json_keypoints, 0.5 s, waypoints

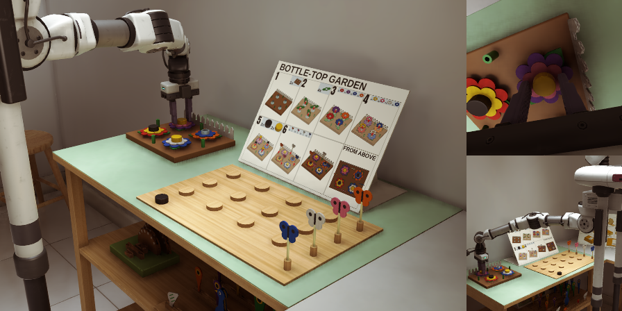R 892 189 51, 2 -1 -100, 94 -33 2, 39. Base. Camera -360 -993 601, 73 57 -37, 61 -79 0
{"arm": {"points": [890.6, 190.0, 171.3, 864.5, 199.0, 50.8, 920.5, 179.3, 51.8]}, "base": [0.0, 0.0, 0.000]}

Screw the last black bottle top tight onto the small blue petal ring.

{"arm": {"points": [881.1, 182.6, 192.7, 854.5, 190.1, 72.3, 911.6, 173.6, 73.3]}, "base": [-0.1, -0.1, 0.000]}
